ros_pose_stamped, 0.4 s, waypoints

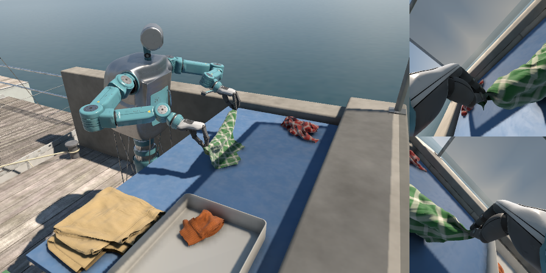R 581 -377 164, 44 0 -90, 90 7 44, 0, tips 15 39 124, 22 51 126, 3 47 124. L 579 69 163, 43 0 -90, -90 11 -42, 0, tips 15 -37 124, 21 -49 125, 7 -49 125. Base. Camera 999 -1365 752, -35 82 -46, 93 38 -3
right_pose: {position: {x: 0.5808, y: -0.3769, z: 0.1638}, orientation: {x: 0.664, y: 0.713, z: 0.153, w: 0.165}}
right_gripper: {position: 0.0000}
right_thumb: {thumb_x: 0.0147, thumb_y: 0.0392, thumb_z: 0.1241}
right_index: {index_x: 0.0217, index_y: 0.0506, index_z: 0.1258}
right_middle: {middle_x: 0.0029, middle_y: 0.0469, middle_z: 0.1240}
left_pose: {position: {x: 0.5790, y: 0.0691, z: 0.1632}, orientation: {x: -0.653, y: 0.725, z: -0.146, w: 0.163}}
left_gripper: {position: 0.0000}
left_thumb: {thumb_x: 0.0154, thumb_y: -0.0372, thumb_z: 0.1244}
left_index: {index_x: 0.0213, index_y: -0.0492, index_z: 0.1253}
left_middle: {middle_x: 0.0065, middle_y: -0.0486, middle_z: 0.1247}
base: {forward: 0.0000, left: 0.0000, turn_left: 0.000}

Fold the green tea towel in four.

right_pose: {position: {x: 0.5474, y: -0.3764, z: 0.1337}, orientation: {x: 0.669, y: 0.718, z: 0.132, w: 0.141}}
right_thumb: {thumb_x: 0.0202, thumb_y: 0.0744, thumb_z: 0.1055}
right_index: {index_x: 0.0178, index_y: 0.0240, index_z: 0.1116}
right_middle: {middle_x: 0.0053, middle_y: 0.0376, middle_z: 0.1184}
left_pose: {position: {x: 0.5458, y: 0.0693, z: 0.1338}, orientation: {x: -0.657, y: 0.730, z: -0.126, w: 0.141}}
left_thumb: {thumb_x: 0.0199, thumb_y: -0.0744, thumb_z: 0.1055}
left_index: {index_x: 0.0181, index_y: -0.0242, index_z: 0.1113}
left_middle: {middle_x: 0.0055, middle_y: -0.0371, middle_z: 0.1179}
base: {forward: 0.0003, left: 0.0000, turn_left: 0.000}
